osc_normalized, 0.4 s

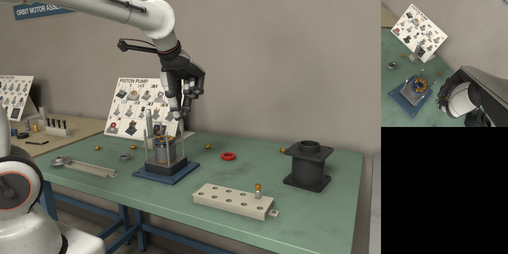R 524 -110 225, 0 -1 -100, 99 15 0, 5, tips 21 52 176, 34 76 178, 9 80 178, -14 61 80, -31 60 72. Base. Camera -209 -585 432, 82 49 -28, 50 -86 -5

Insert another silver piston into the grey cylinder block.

[0.114, 0.515, -0.042, 0.000, 0.000, 0.000, 1.00, 0.000, 0.000, 0.000, 0.000, 0.000, 0.000, 0.000, 0.000, 0.000, 0.000, 0.000, 0.000, 0.000, 0.000, 0.000, 0.000, 0.000, 0.000]
